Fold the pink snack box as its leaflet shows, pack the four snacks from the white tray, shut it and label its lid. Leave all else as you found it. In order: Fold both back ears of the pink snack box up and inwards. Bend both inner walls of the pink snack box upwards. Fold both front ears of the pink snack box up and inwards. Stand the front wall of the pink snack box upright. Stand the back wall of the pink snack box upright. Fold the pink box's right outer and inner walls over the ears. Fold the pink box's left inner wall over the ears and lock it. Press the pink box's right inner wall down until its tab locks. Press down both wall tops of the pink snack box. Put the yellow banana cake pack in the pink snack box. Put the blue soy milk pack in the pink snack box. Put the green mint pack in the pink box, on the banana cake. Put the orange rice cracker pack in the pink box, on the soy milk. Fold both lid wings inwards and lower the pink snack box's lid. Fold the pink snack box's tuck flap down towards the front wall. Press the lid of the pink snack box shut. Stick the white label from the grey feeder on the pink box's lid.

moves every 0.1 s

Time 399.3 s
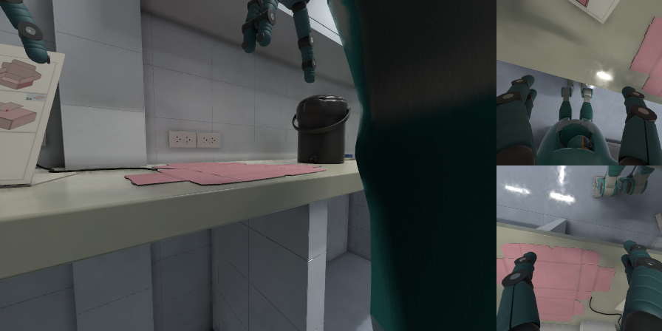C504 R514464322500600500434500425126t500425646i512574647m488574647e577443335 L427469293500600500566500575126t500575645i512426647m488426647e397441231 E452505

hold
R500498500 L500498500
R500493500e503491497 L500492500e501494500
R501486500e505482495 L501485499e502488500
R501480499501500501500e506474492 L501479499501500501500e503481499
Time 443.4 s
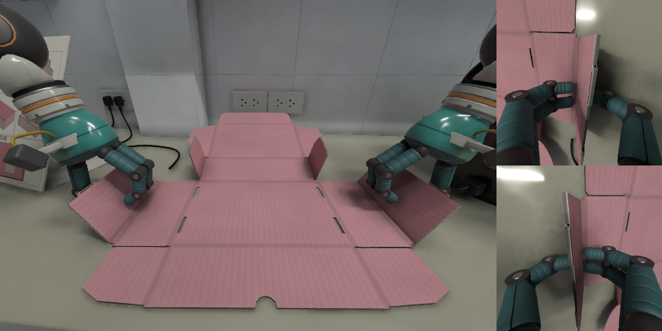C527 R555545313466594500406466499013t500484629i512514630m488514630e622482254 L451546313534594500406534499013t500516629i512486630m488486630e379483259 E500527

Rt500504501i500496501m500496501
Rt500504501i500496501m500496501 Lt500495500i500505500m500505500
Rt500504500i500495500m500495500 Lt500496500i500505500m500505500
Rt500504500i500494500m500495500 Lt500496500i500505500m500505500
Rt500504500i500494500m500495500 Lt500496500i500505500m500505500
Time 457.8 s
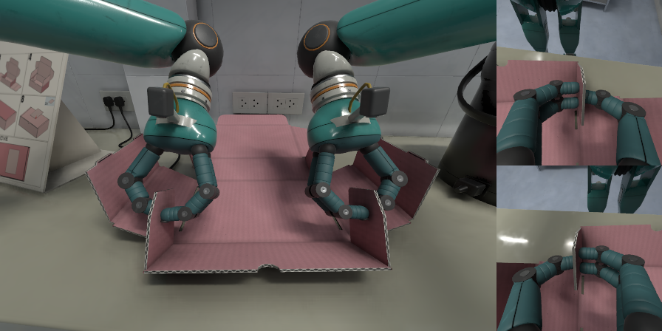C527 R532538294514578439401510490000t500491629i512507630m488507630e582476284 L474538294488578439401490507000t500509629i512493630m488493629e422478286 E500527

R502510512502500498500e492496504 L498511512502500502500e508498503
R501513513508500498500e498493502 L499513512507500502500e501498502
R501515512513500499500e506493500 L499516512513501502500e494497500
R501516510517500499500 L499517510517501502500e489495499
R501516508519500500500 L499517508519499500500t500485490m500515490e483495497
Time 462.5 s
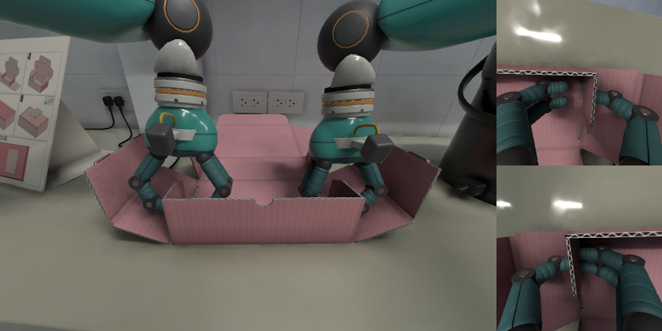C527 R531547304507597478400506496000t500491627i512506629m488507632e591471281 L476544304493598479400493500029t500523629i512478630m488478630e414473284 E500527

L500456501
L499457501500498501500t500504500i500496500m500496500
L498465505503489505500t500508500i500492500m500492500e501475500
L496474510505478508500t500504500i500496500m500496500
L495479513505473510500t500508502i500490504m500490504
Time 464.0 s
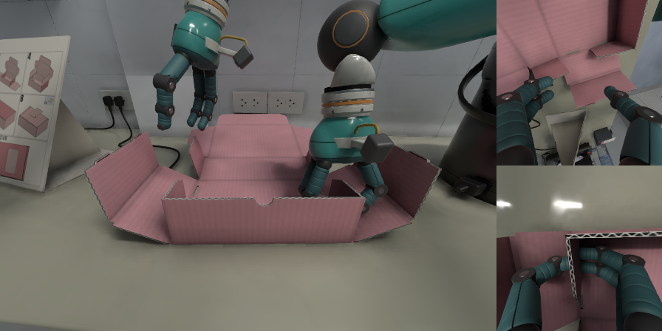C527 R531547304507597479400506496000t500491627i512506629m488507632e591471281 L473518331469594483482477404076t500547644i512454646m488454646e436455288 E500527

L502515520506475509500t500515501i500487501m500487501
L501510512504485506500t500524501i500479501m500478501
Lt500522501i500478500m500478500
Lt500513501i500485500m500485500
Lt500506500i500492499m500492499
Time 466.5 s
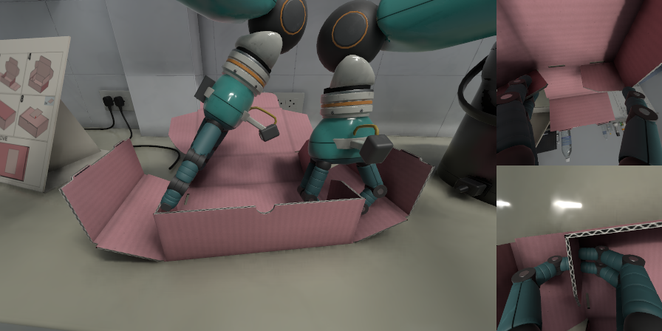C527 R531547304507597479400506496000t500491628i512506629m488507632e590471281 L477533311446582481510484402126t500577645i512423645m488429648e447460288 E500527

L501509496508497501500
L501511498509497500500i500506502
L502515498511497500500t500494503i500505502m500498499
L502520498519498500500t500491504i500505502
Rt500516490i500487493m500486491 L502524498525498501500t500487506m500498499
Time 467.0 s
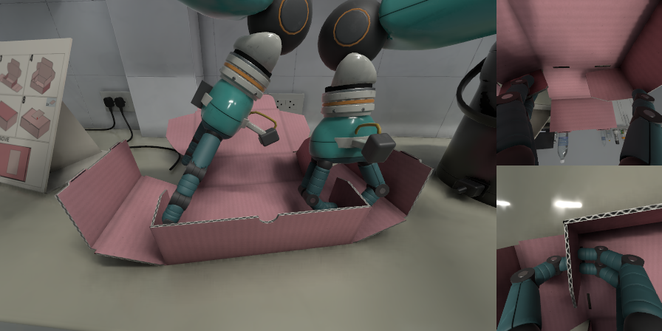C527 R531547305507598479400506496000t500490628i512505628m488506630e591471281 L477537311447585492512498401126t500582642i512427647m488427647e445458288 E500527

R501501502500500500500 L500500502498500501500t500481509i500505502m500498499
Lt500496502i500499500
Lt500502499i500497499
Rt500516489i500486491
L500499501501499500500i500497499
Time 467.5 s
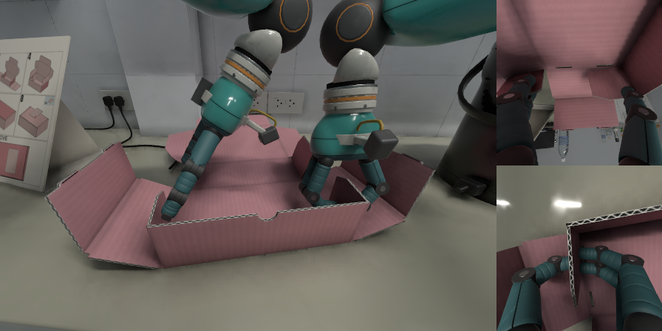C527 R531546304506598479400506496000t500491628i512506630m488506630e591470281 L476533311446583488511493401126t500574646i512427647m488426646e445458288 E500527

R500502500 L500500501m500501500
Li500499500
L500499500
L500485500
L500472501500502499500t500496500i500504500m500504500
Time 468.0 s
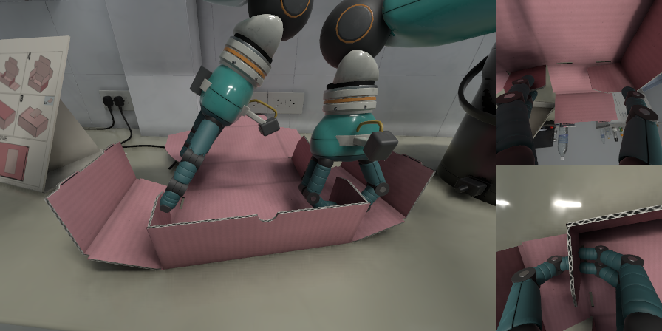C527 R531546304506598479400506496000t500491628i512506630m488506630e591470280 L476528311446583488511493401126t500575645i512426647m488427647e445457287 E500527

L497473501498511495500t500495500i500505500m500505500
Ri500485490 L493480501494520491500t500492500i500508500m500508500
L490485504493525489500t500490500i500511500m500510500e472485495
L490488508493527489500t500495502i500503501m500504501e471488494
L491492512493527489500t500501500i500500499m500501500e472494495
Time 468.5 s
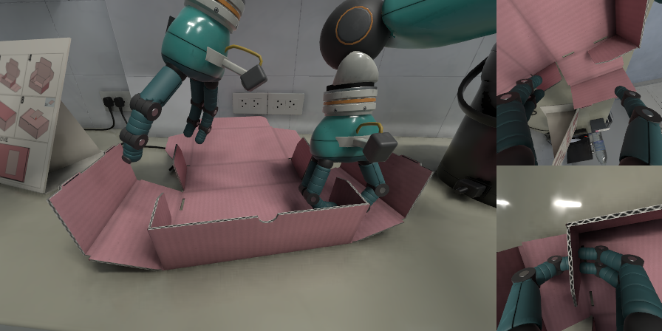C527 R531547304506598479400506496000t500491628i512506630m488506630e591471280 L473519314459591499468485406110t500564647i512436648m488437647e432448285 E500527

L491499515492526488500t500496499i500506499m500507499e473502497
L491501517492526488500t500492499i500509499m500510499
L493504517493527488500t500490499i500511499m500511499
L494506517493527489500t500491500i500512500m500512500
L494507517493527489500t500493500i500512500m500513497
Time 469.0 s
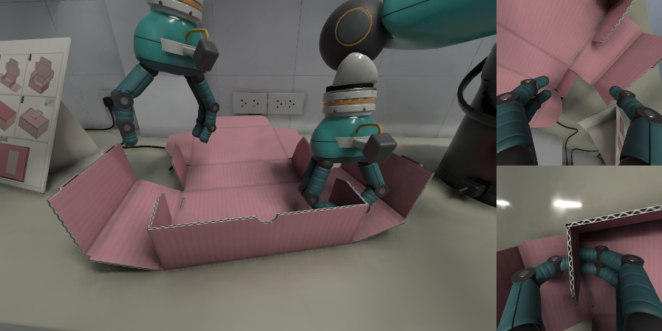C527 R531547304506598479400506496000t500491628i512506630m488506630e591471280 L469520323480598501424485437087t500554646i512449646m488451646e419451283 E500527

L495509517493526488500t500494500i500513495m500513492
L495509517493526488500t500494500i500512490m500513486
Ri500485489m500487492 L495509517493527488500t500493499i500513485m500512487
L496509516494526489500t500491495i500511488m500511491e497513501
L498507510496517493500t500491491i500511493m500509496e500507501
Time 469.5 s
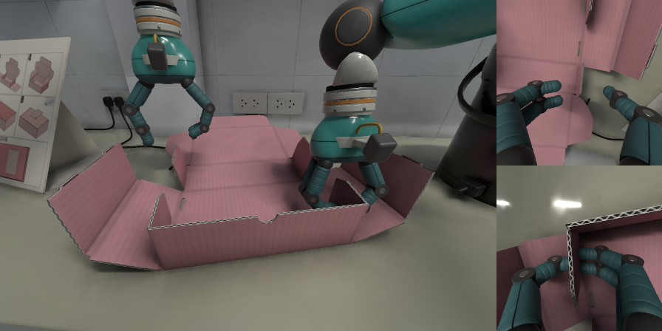C527 R531546304506598479400506496000t500491628i512506630m488506630e591471280 L467525332500600494402499481056t500543643i512470632m488471631e414459283 E500527

Lt500490488i500503498m500503499
Lt500488488i500505500m500503500
Lt500490492i500503500
Lt500492496
Lt500498501
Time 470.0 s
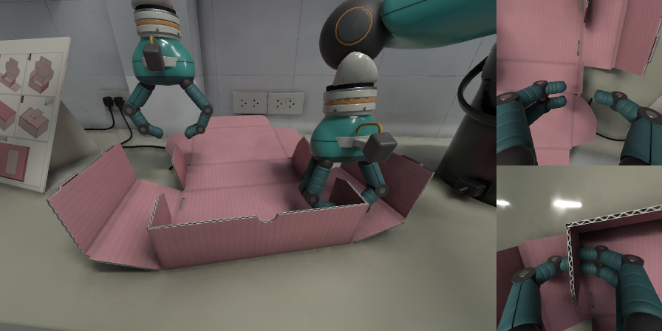C527 R531546304506598479400506496000t500491628i512506630m488506630e591471280 L467525332501600493401500483036t500528629i512475631m488475630e414459283 E500527

L500502500t500499502i500506498m500506498
L500503500t500498500i500501500m500501500
L500504500i500499500m500499500
Ri500484488
hold
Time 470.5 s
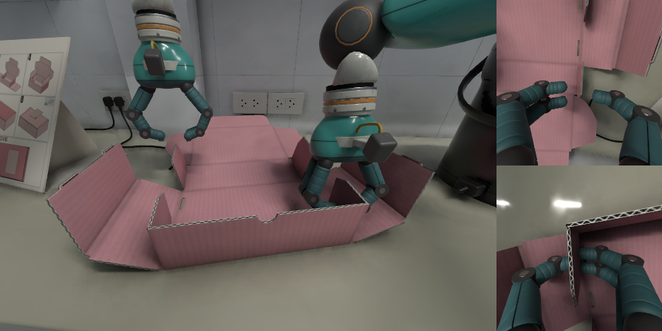C527 R531546304506598479400506496000t500491628i512506630m488506630e591471280 L467526332501600493402499483033t500526630i512476630m488476630e414460283 E500527

hold
L500512500500500499500
L500525499
L500531498
R500500500 L500528499500501500500t500496500i500504501m500504501
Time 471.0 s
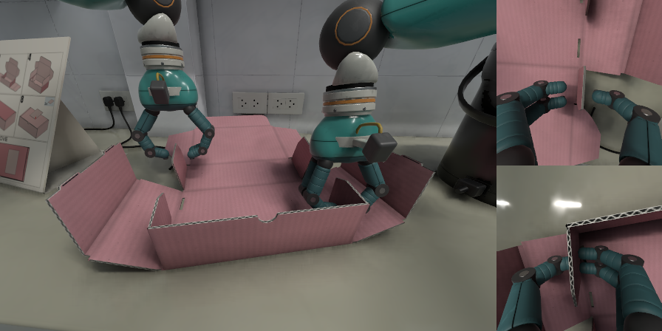C527 R531546304506598479400506496000t500491628i512506630m488506630e591471280 L467537332501600493401500483034t500526630i512476630m488475630e414465284 E500527

R500495500 L500517500t500495499i500505500
R499491500 L501505502500501500500t500495500i500505500m500505500
R494493499500501499500 L503500509500505500500i500505500m500505500
R490499497500502499500 L505501518500510500500t500498500i500505500m500505500
R487501497500503500500 L505501523500512500500t500498500i500505500m500505500
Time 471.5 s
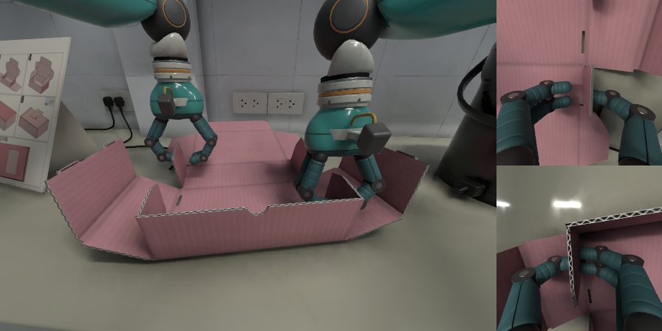C527 R529544303506598479400506497000t500491628i512506630m488506630e590470281 L468539336501600493400500491022t500521630i512482631m488482631e419468285 E500527

R488501498500503500500 L505500522500511500500t500497500i500505500m500505500
R492503498i500484487m500488493 L503500513500507500500t500496500i500505500m500505500
R497506499 L501500504t500496500i500505500m500505500
R500508500 Lt500496500i500505500m500505500
R501507500 Lt500496500i500505500m500505500
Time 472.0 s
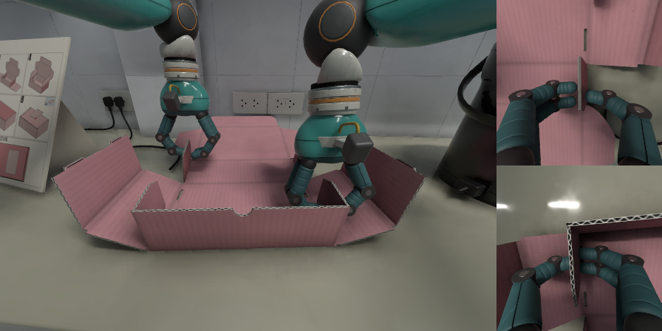C527 R525546303505598479400506500000t500491628i512506630m488506630e588471282 L470539342500600493400500502009t500516630i512490631m488489631e426470287 E500527

R500505500 Lt500495500i500505500m500505500
Lt500495500i500505500m500505500
Lt500495500i500504500m500505500
Lt500497497i500503498m500502498
R501501500 Lt500491493i500509494m500506495
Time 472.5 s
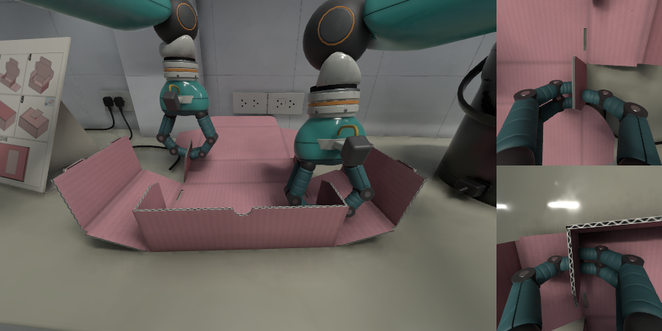C527 R525547303505598479400505500000t500491628i512506630m488506630e588472282 L469539342500600493400500502001t500512630i512493631m488495630e426470287 E500527

R501496500 Lt500485487i500514489m500511491
R500491500 Lt500483487i500515490m500511492
R498491500500498499500 L501500502t500482488m500511494
R498496501500495499500 L500500505
R498499501500494500500 L499500506
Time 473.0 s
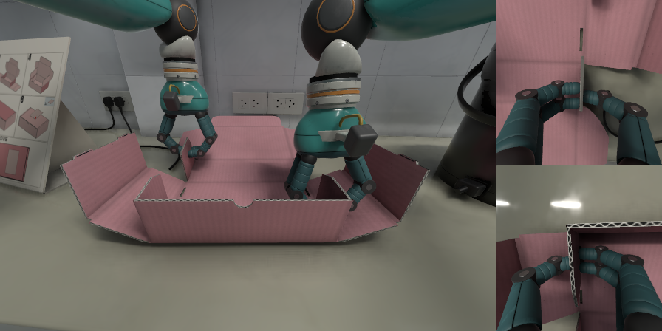C527 R525544303507598479400506495000t500491628i512506630m488506630e587470282 L469539343500600493400500502000t500510629i512495630m488496629e427470287 E500527

R498500500500495500500 L499500505t500483487m500512493
R499503500 L499500503
R500506500
R500508499i500483486m500488494
R500508499
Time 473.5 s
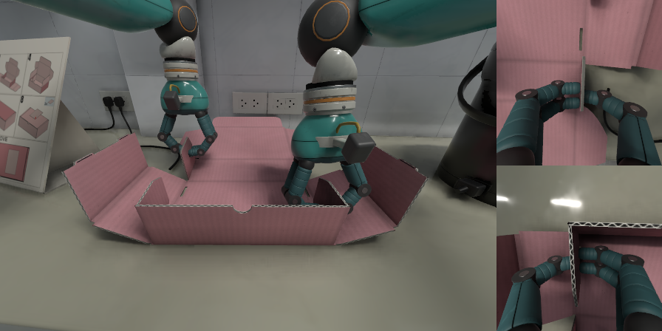C527 R524546303507598480401506491000t500491628i512506630m488506630e586472282 L469539344500600493400500502000t500510629i512495630m488496629e428471287 E500527

hold
R501503499
R501503499
hold
L500500500501500500500
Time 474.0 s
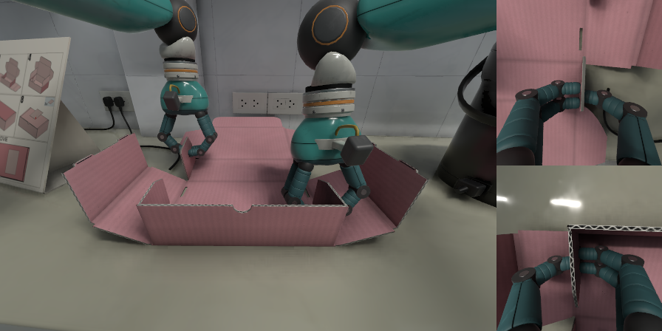C527 R524547303507598480401506491000t500491628i512506629m488506631e586472282 L469539344500600493400500502000t500510629i512495630m488496629e428471287 E500527

R501502499 L500498497508499500500e480489497
R501501499 L500495492515498500500
R501500499 L500494488519499500500
L500495486521500500500
L500497486522500500500
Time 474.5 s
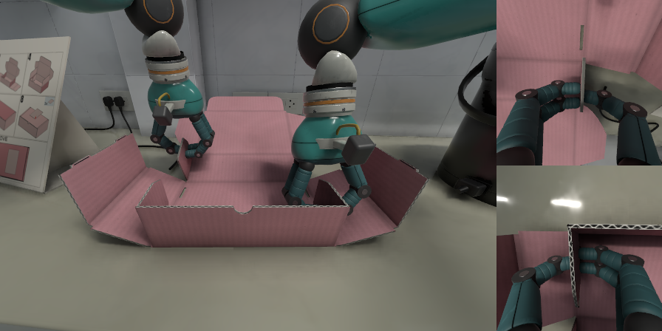C527 R525546303507598480401506491000t500491628i512506629m488506631e587472282 L469537340500597524400500500000t500510629i512495629m488496629e412463283 E500527

L501498485521500500500
L501500485519500500500
L501502485516501500500
L502504485511501500500
L503506484
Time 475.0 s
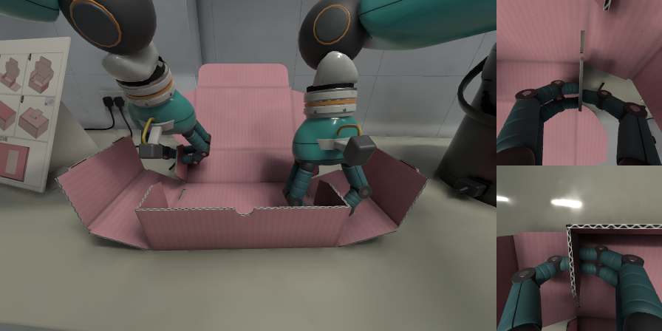C527 R525547303507598480401506491000t500491628i512506629m488506631e587472282 L469536334500585552400500500000t500510629i512495630m488496629e403462279 E500527

L503508484498500500500
L503510485493501500500
L503512485488501500500
L503513486485501500500t500483487i500515490m500511494
L503513488484501500500e507500504
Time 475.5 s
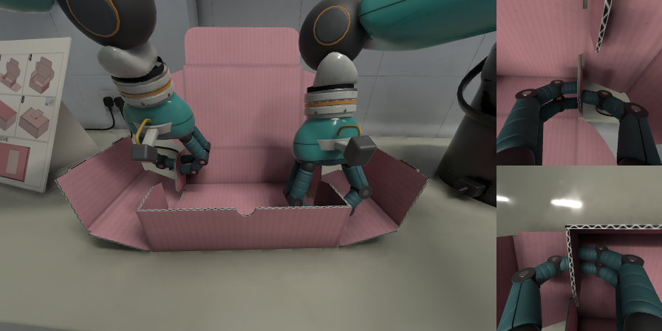C527 R525547303508598480401506491000t500491628i512505629m488506631e587472282 L469539327500592539400500499000t500510628i512494632m488496629e403462279 E500527

L503513490484501500500e508501504
L503512493487501500500t500484489i500516487
L503509496
hold
hold
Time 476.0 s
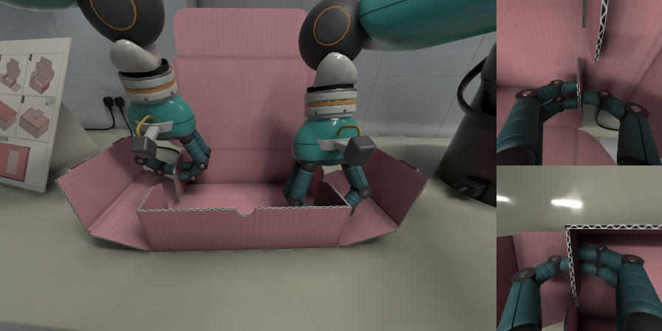C527 R525547303508598480401506491000t500491628i512505629m488506631e587472282 L469540325500596528400500499000t500510627i512494632m488495629e404461280 E500527

R498497501496500499500 Li500517486m500511495
R499495501491500499500
R499495502487500499500e486501505
R499498502484500499500e481505506 Lt500484491i500518485
R499499501482500499500
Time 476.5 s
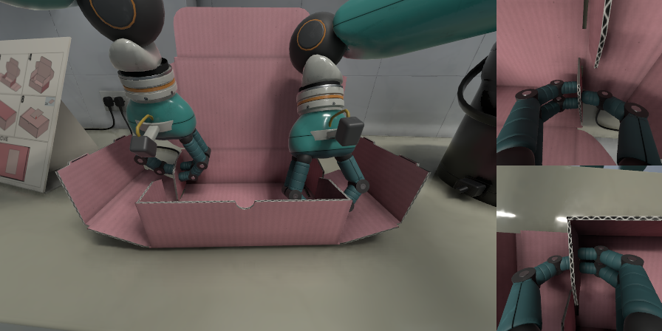C527 R525545302509591459401505489000t500490629i512505629m488506630e581474284 L469540325500596528400500499000t500510627i512494632m488495629e404461280 E500527

R500500500481501499500
R501500500481501499500
R501501500482500499500
R500501500489500499500
R500501500496500499500i500484486m500489495
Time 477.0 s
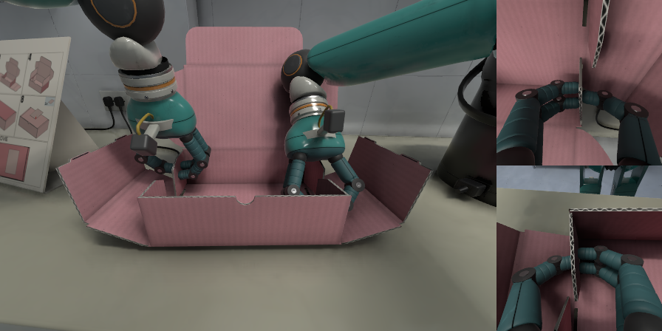C527 R525545302509577436401502489000t500490629i512505629m488505630e570481286 L469540326500596528400500499000t500510628i512494631m488496629e404461280 E500527

hold
R500500500
Li500517485
R500500500501500500500
R500500500503500500500
R500500500504500500500
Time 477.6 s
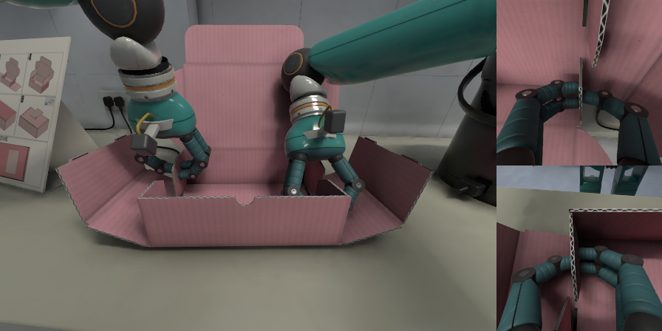C527 R525545302509578438401502489000t500490629i512505629m488505630e571480286 L469540325500596528400500499000t500510627i512494631m488496629e404461280 E500527

R500500501504500499500 Lt500485492i500518484
hold
hold
R500504500498500500500
R500508500496500500500
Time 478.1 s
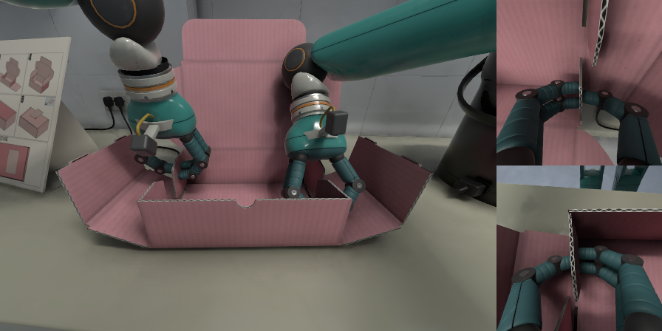C527 R525545302509580441401503489000t500490629i512505629m488506630e572480286 L469540325500596528400500499000t500511628i512495631m488496629e404461280 E500527

R500507501493500499500t500517487m500490496
R500503501491500499500
R500502501490500499500
R500502501490500499500
R500501500
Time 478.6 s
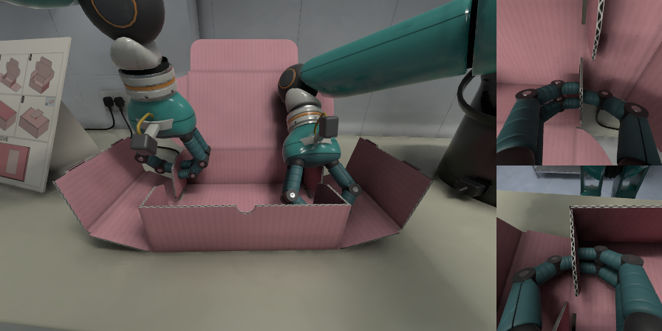C527 R525547302510571430401502488000t500490629i512505629m488505630e564485286 L469540326500596528400500499000t500511628i512495630m488496629e404461280 E500527

hold
Lt500483489i500514490m500513491
hold
L502508496
R500503500 L501504498
R500505500 L501500501497501500500
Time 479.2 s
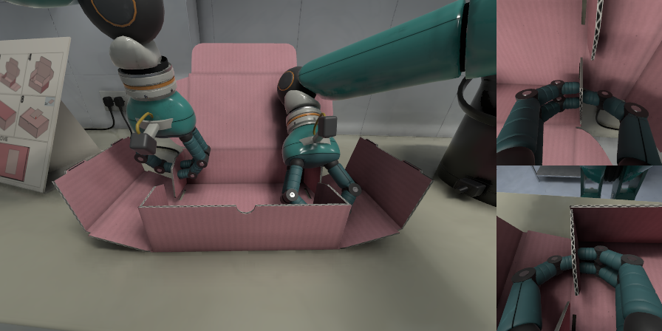C527 R525547301510570429401502488000t500490629i512505629m488505630e563485286 L469540326500596527400500499000t500511628i512495631m488496629e404461280 E500527

R501506500 L501499503495501500500
L502499503493501500500
L502500502495501500500
hold
hold
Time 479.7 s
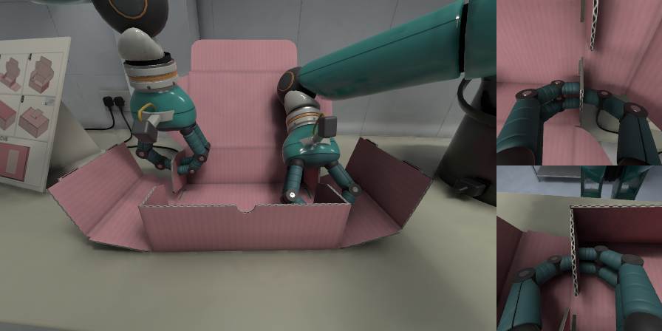C527 R525547301510570429401502488000t500490629i512505629m488505630e563485286 L469539327501598521400501499000t500510628i512495630m488496630e405461280 E500527

L502500502496501500500
L502499504494501500500
L502499505493500500500
L502499505494500500500
L501500503496501500500
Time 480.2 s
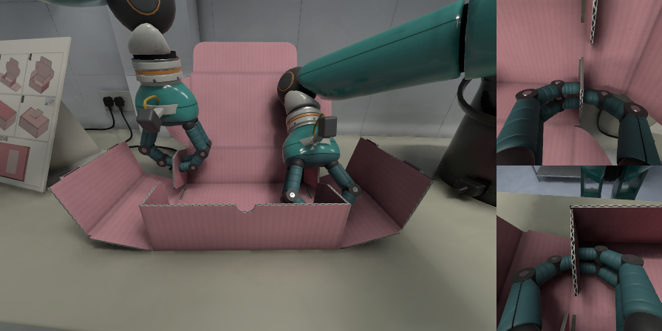C527 R525547302510570429401502488000t500490629i512505629m488505631e563485286 L469538328501599512400501499000t500510628i512495631m488495630e408462282 E500527

hold
hold
Lt500488492i500511493m500511493
Lt500496498i500504498m500504498
Lt500501500i500499500m500499500
Lt500502500i500498500m500498500
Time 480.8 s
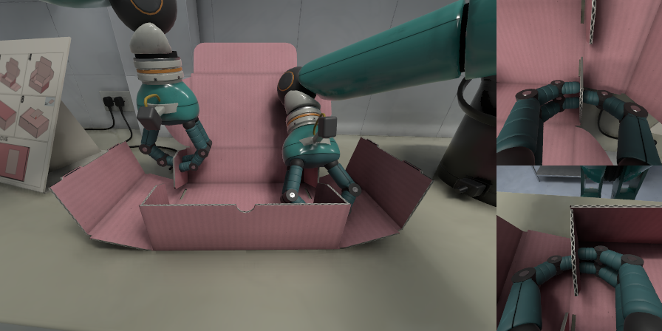C527 R525547302510570429401502488000t500490629i512505629m488505631e563485286 L469538329501599510400501500000t500511628i512494631m488495630e408462282 E500527

Rt500517486m500491497 Lt500503500i500497499m500496500
Lt500504500i500496499m500496500
Lt500513500i500486499m500486500
Lt500512502i500486500m500486501
Lt500508501
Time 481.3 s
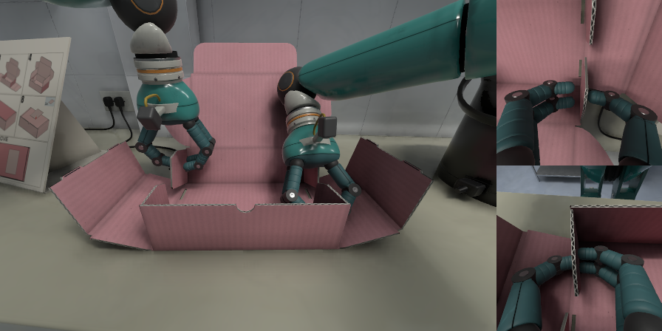C527 R525547302510570429401502488000t500490629i512505629m488506631e563485286 L469538329501599510400501500021t500522629i512483630m488484630e409462282 E500527

Lm500494500
hold
Lt500499500
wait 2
L500499501
L500489499
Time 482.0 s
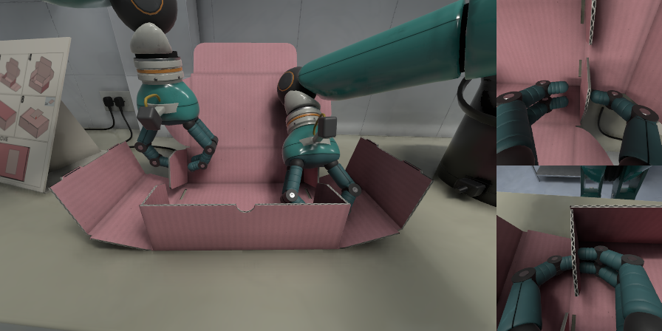C527 R525547302510570429401502488000t500490629i512505629m488506631e563485286 L469538329501599510400501500028t500523629i512478631m488478630e409462282 E500527

L500478497
L500473496e497482496
L500475497
L501485499
L500497500
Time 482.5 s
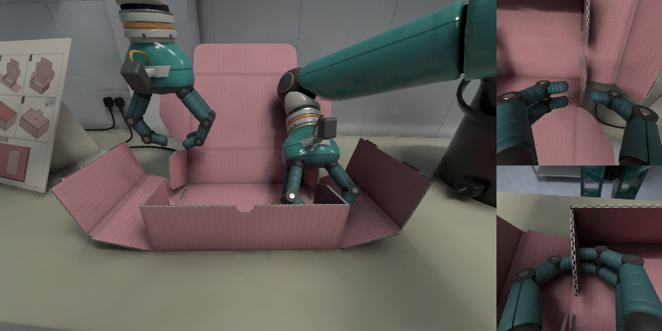C527 R525547302510570429401502488000t500491629i512505629m488506631e562485285 L469527327501599511400501500028t500523629i512478631m488478630e407455280 E500527

R500505500
Ri500484488m500491496
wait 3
L500500502
hold
hold
L500501501
hold
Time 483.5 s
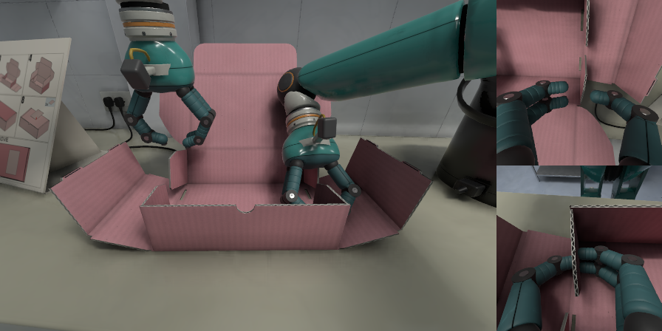C527 R525547302510570429401502488000t500491629i512505629m488506631e563485285 L469526327501599510400501500028t500523629i512478631m488478630e407455280 E500527

L500500500500493502500t500508500i500492500m500492500
L501497498502482505500
L502494496503474508500
L502494495503472509500t500508505i500490507m500490507
L501495496502471509500t500504502i500495503m500495503
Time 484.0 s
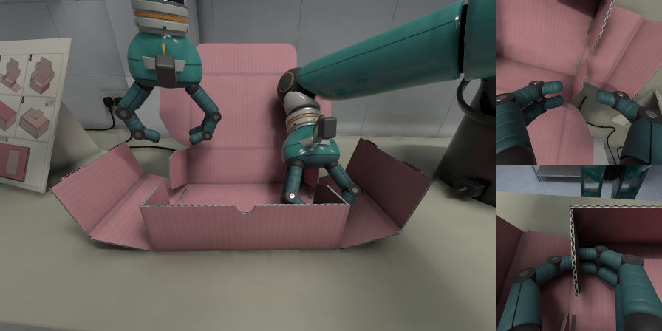C527 R525547302510570429401502488000t500491629i512505629m488506631e562485285 L469524325487598512406492466046t500532630i512469632m488469632e413452282 E500527

L501495496502471509500t500506507i500489512m500488513e522491505
L501495495503471509500t500505507m500493509e522491505
L501495495503471509500t500512512i500487510m500487510e521494504
L501497494502472508500t500506507i500497504m500498504e521498504
L501497494503472508500t500512506i500492503m500491503
